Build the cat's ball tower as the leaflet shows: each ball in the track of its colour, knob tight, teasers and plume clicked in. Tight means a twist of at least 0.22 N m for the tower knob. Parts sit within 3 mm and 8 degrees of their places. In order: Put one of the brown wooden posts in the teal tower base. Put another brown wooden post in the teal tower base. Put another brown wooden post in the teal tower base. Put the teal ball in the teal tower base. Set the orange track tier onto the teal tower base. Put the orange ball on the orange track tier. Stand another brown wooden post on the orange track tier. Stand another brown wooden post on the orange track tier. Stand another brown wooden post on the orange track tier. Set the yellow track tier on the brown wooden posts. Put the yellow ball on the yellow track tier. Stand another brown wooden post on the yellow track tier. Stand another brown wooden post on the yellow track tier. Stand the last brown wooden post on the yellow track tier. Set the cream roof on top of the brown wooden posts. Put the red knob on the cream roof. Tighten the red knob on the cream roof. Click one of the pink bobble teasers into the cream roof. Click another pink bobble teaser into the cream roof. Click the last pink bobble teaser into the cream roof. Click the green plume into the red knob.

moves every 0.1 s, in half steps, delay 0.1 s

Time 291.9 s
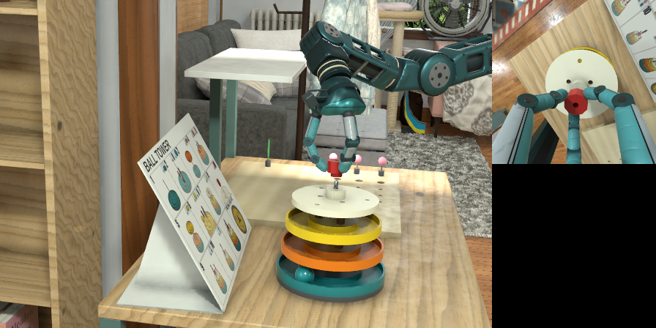C515 R544587570505598481467519592028t500480652i522513652m481511651e594551622

Rm513498495
R501502498504500500500m513498495
R502506496512498504500m513498495
R503508495513498505500m513498495
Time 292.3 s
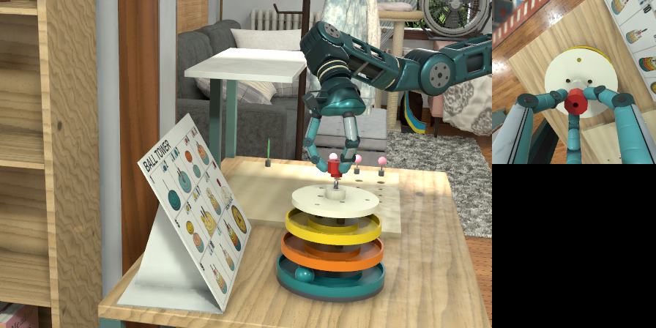C515 R544588570505598483467518593028t500480652i522513652m481511651e594550622

R502508496t501506498m512498496
R501508498504500502500t501506498i483491492m512498496
R499510502i483491492m512498496
R500512500t501507497i483491492m513498495
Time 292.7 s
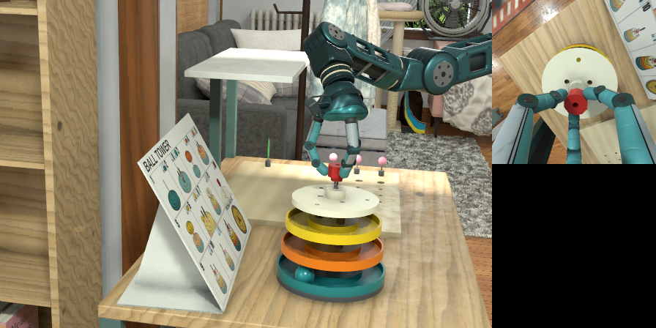C515 R545590569502599488466512593028t500480652i522513652m481511652e595550620

R500512500t501507497i483491492m513498495
R500510500t501507497i483491492m513498495
R500508500t501507497m513498495
Rm513498495
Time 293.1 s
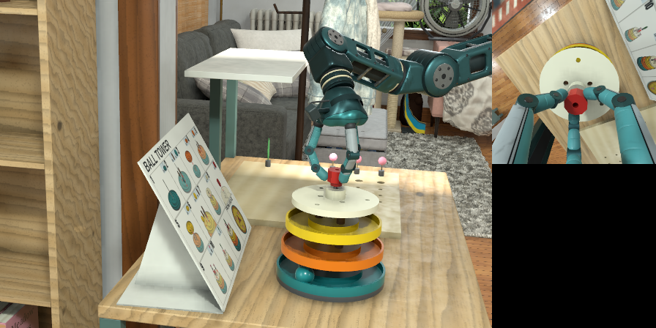C515 R545592569502599489466512593028t500480652i522513652m481511652e595551620

R500502500t501507497i482490491m514498495
Rt501506498i483491492m513499496
Rt501506498m513499496
Rt501508496i481490490m515498494
Rt500504498i490495496m508499497
Rt500500499i500500501m501500500
Rt500499500i501500500m499501500
Rt500498500i501501500m499501500
R500502500t500498500i501501499m498501500
Rt500497500i502501500m498501500
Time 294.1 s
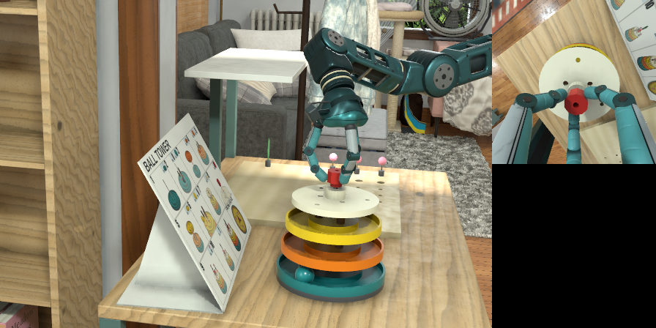C515 R545592569502599488466512593032t500479652i524514652m479512652e595551620

Rt500497500i503502500m497502500
Rt500496500
Rt500496500i501501500
Rt500496501i499499501m499501501
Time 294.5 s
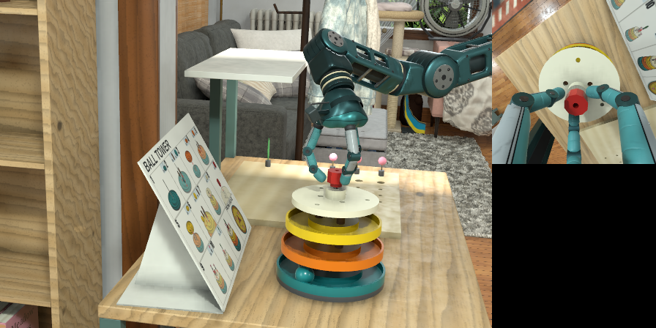C515 R545593569502599488466512593039t500474652i527515652m476514652e596551620

hold
hold
Rm499500500
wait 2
R497498501504498500500t500496500i504502500m496502500
R497496501509496500500
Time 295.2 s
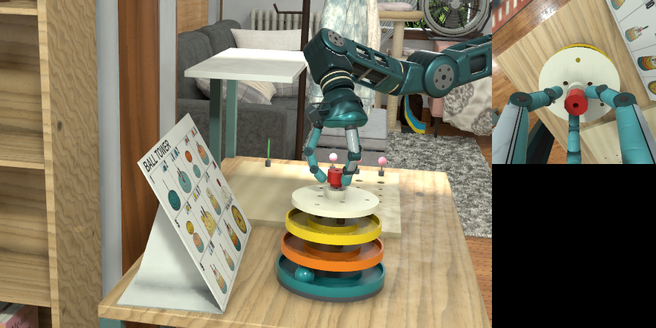C515 R545593569502599488466512593041t500471653i525515653m475515652e596551620

R497492501512496502500
R499492502514496503500
R499492502512494504500
R499494502508496502500
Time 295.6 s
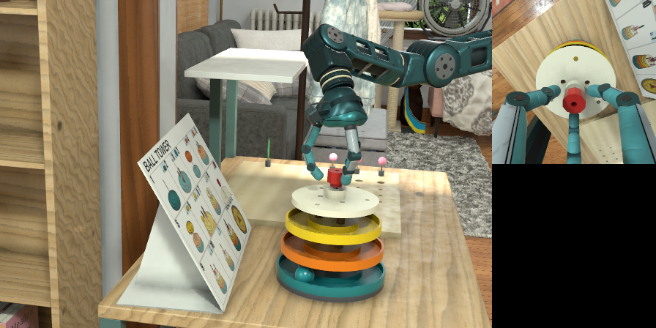C515 R544592570502600496463504593049t500467653i529517653m471517653e595544618

hold
R500498500
hold
hold
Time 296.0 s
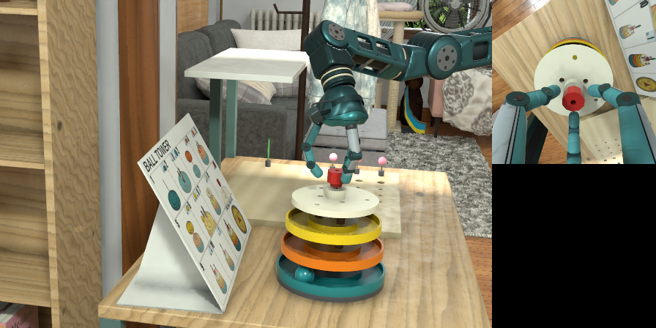C515 R544591570501600500462500592050t500467653i529517653m471517653e595541617

R500504500501498503500t500505500i496497500m504498500
R499508497t500504499i495497499m505497499
Rt500502500i498499500m502499500
Rt500505500i495497500m504498500
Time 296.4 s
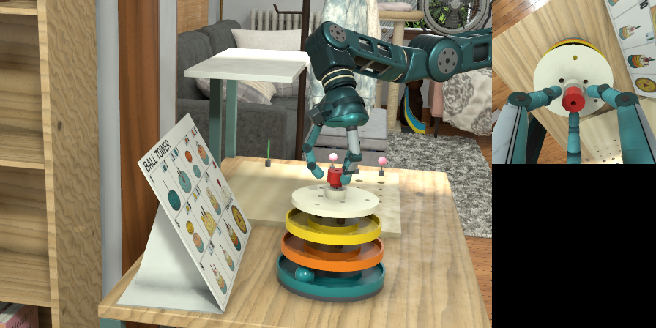C515 R544592570500600500461500592044t500470653i526515653m474515652e595542616

Rm504498500
Rt500505500i495497500
Rt500501500i498499500m501499500
Rt500505498i494496497m506497498
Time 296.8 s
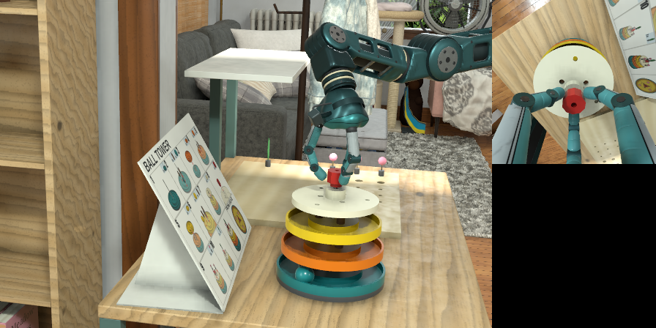C515 R544592570499600500461500592034t500475653i522513653m477513652e595542616

Rt500506498i492496497m508496497
Rt500505498i494497497m506497497
R500500500t500505498i494496497m507496497
Rt500506498i493496497m508495497
Ri492495497
R500500500t500507497i491495496m509495496
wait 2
R500500500500528500500m510494496
R500500500500554500500i490494496
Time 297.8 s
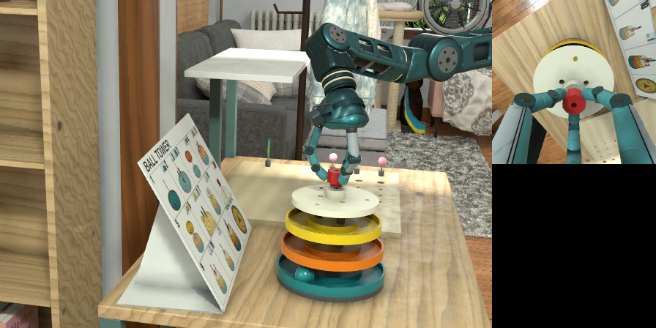C515 R544592570500600500462499592030t500477652i520511652m479512652e595542616

R500500500500570500500t500508497i489494495m511494495
R500500500500582500500t500509497m512493495
R502500501499600502500t500508497i490494495m510494495
R502500501499610502500t500503499i496498498m504498498
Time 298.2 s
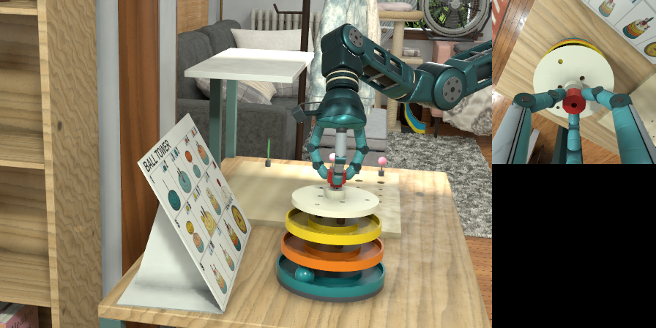C515 R544592570500600501514499599029t500477652i519511652m479512652e599557617

R500500500500606500500t500499500i501500500m499500500
R500500500500540500500t500499500m499501500
R502500501500456500500t500498500i501501500m498501500
R501500503500402500500t500497500i501501500m498501500
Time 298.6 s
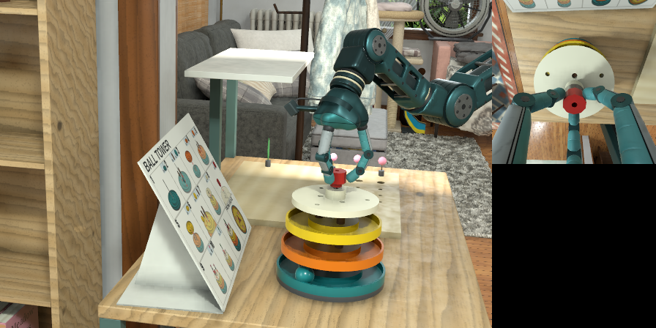C515 R544592570500600500558500582033t500476652i521512652m478513652e604565614

R499500502500390500500t500501501m500500501
R498500499500404500500t500501500i499499500m501500500
R499500497500422500500t500506498i493496498m506496498
R501500498498434499500t500509496i488493495m511494495
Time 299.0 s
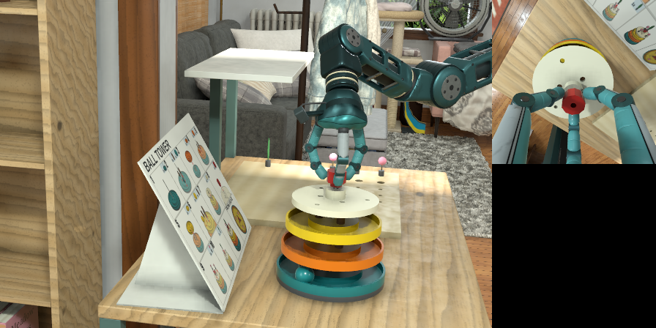C515 R544592570499600501491499600034t500475653i522512652m477513652e599556617

R500498500498446499500t500510496i487493494m513493494
R500496500500470500500t500506498i490494496m510494496
R500496500500502500500t500506498i490494496
R500496500500538500500
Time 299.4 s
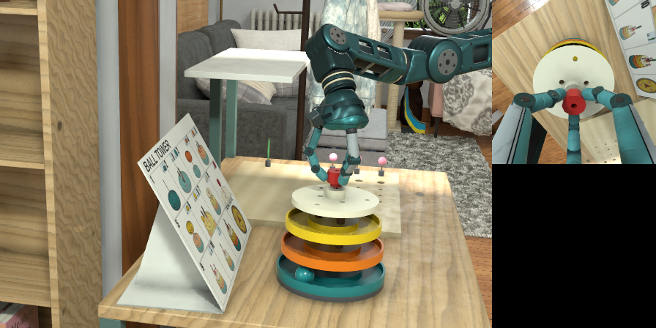C515 R544592570499600500461499592030t500477651i520511652m479512651e595543616

R500496500500562500500i490494495
R500496500500576500500
R502496501499592502500
R502498501499604502500t500504498i494497497m506497497
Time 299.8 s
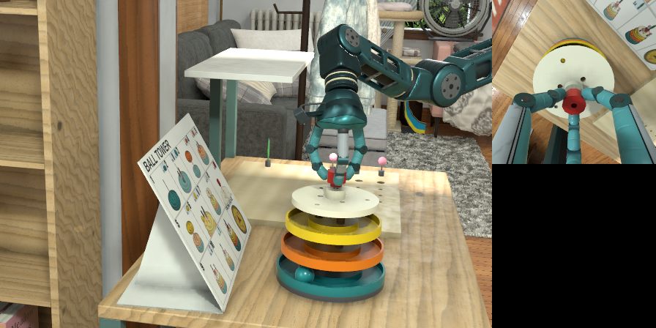C515 R544592570500600501505499600030t500477652i519511652m479512652e599555617

R502496501499610502500t500501500i499499500m501499500
R500496500500578500500t500499500i501500500m499500500
R500498500500498500500t500499500i501501500m499501500
R502500501502426501500t500498500i501501500m498501500
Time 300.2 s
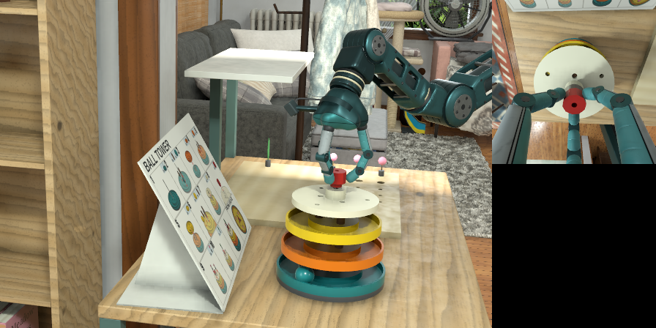C515 R544592570500600500562500579033t500476652i521512652m478513652e604565615

R501500503500394500500t500497500i502501500m497502500
R500500500500396500500t500500501i499500500m499500500
R499500497499414497500t500504499i494497498m505497498
R500500500499430497500t500509497i489494495m511494496
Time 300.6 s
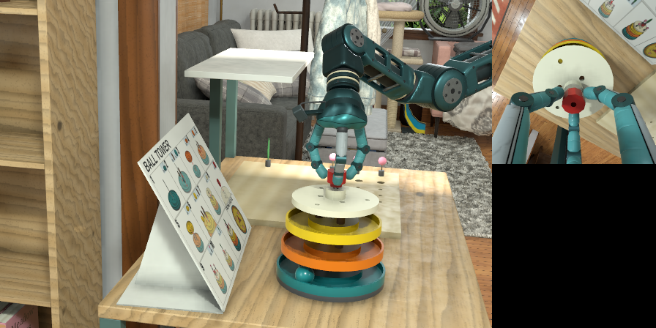C515 R544592570499600501497499600036t500474652i522513652m476514652e600557617

R499498502500438500500t500502500i499499500m502499501
R500498500500458500500t500501500i498499500m501500500
R500498500500484500500t500506498i493496497m506497498
R500500500500520500500t500508497i490494496m509495496
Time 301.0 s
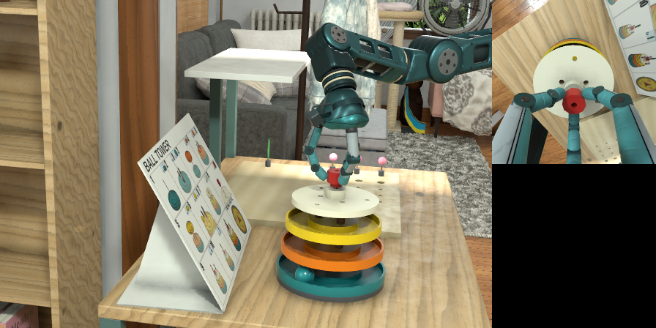C515 R544592570500600501462499592032t500476652i521512652m478513652e595543616

R500500500499550502500t500507497
R500500500499570502500
R499500502500586500500
R500500500500600500500t500505498i492495496m507496497
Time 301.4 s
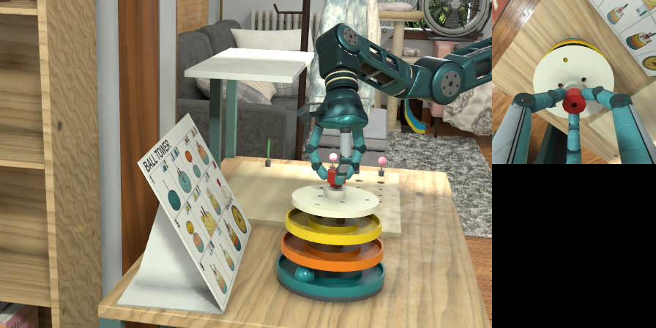C515 R544592570499600501497499600030t500477652i520511652m479512652e598554617

R500500500499608502500t500502499i497498499m503498499
R502500501499604502500t500499500i501500500m499500500
R500500500500540500500
R500500500500456500500t500499500i502501500m498501500
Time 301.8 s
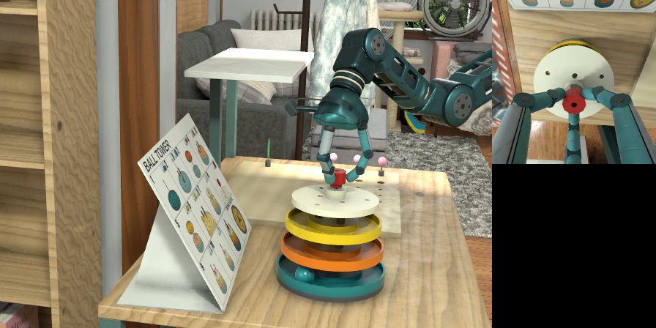C515 R544592570499600500563500578032t500476652i521512652m478512652e604565615

R499500502500404500500t500498500m498501500
R499500502500390500500t500500501m499501501
R500498500500404500500t500502500i496498499m503498500
R501498498498422499500t500507497i491495496m508495497
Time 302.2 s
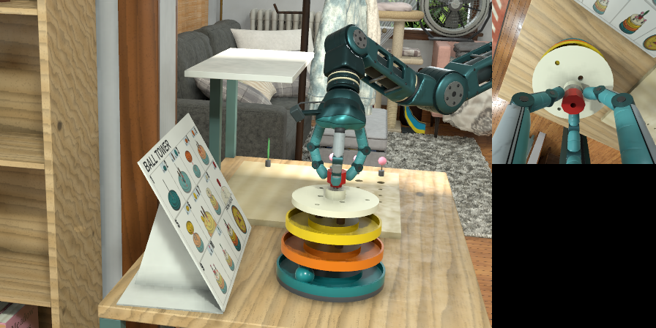C515 R544592570499600501504499600036t500474653i522513652m477514652e600559617

R502500501499434497500t500511495i486492494m513492494
R500498500500446500500
R500498500500470500500
R500498500500502500500t500508497
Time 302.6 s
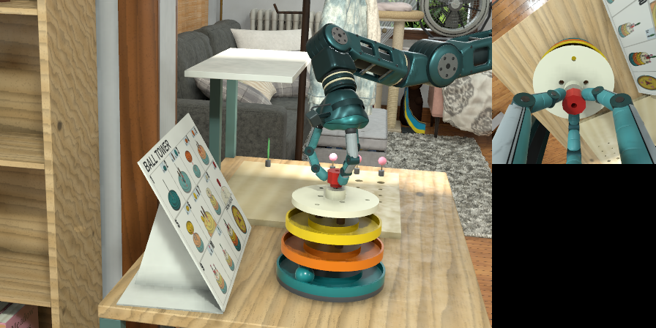C515 R544592570499600500462499593029t500477651i519511651m479512651e596545616

R500498500500538500500
R500498500500562500500
R500498500500576500500
R500498500499592502500
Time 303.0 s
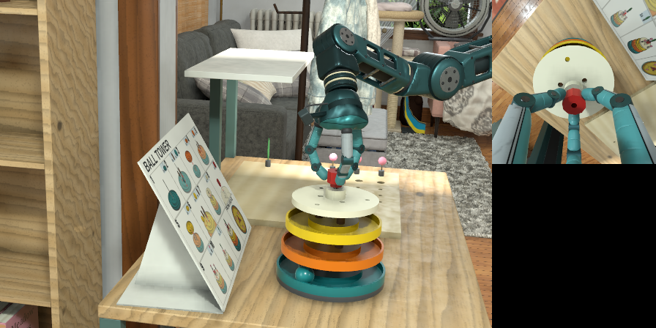C515 R544592570500600501490499599029t500477651i519511651m479512651e597552617

R502498501499604502500t500505498i493496497m507496497
R502498501499610502500t500501500i499499500m501499500
R500498500500578500500t500499500i501500500m499500500
R500498500500498500500t500499500i501501500m499501500
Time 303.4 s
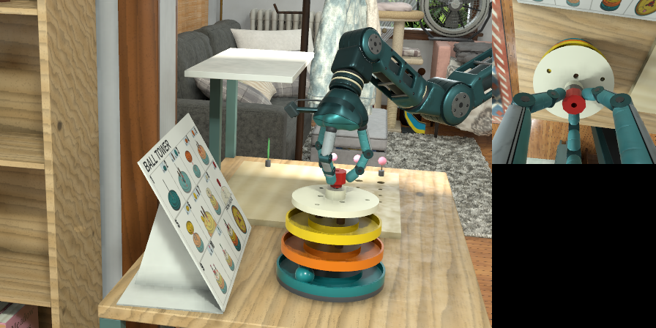C515 R544592570499600500558500582031t500476652i520512652m479512652e604564615

R502500501500426500500t500498500i501501500m498501500
R499500502500394500500t500498500
R497500501500396500500t500500501
R501500498498414499500t500504499i495497498m505497498
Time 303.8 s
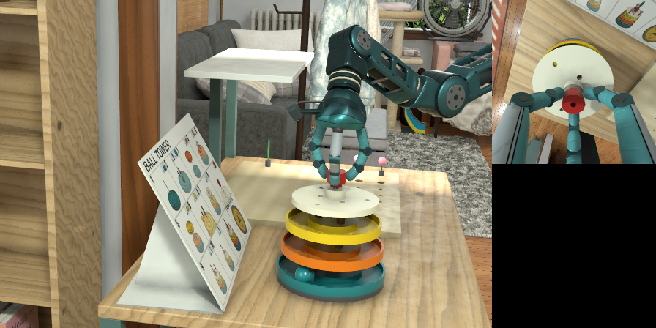C515 R544592570499600501513499599035t500474652i522513652m477513652e601561616

R503500499499430497500t500508497i490494496m510494496
R500498500501438498500t500510496i487492494m513492495
R500498500500458500500
hold
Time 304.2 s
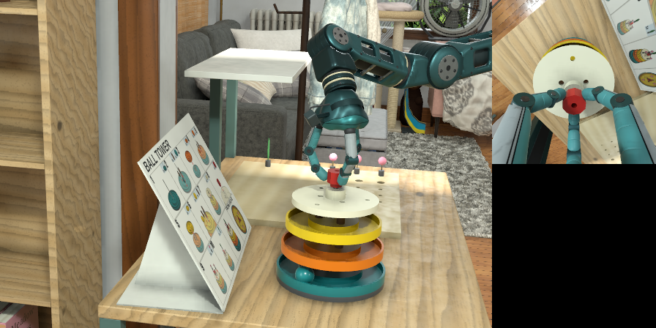C515 R544592570500600501464499593030t500477651i520511651m479512651e596546616

R500498500500520500500
R500498500500552500500
R500498500499570502500t500507498i490494496m509495496
R500498500499584502500t500504498i492496497m507496497
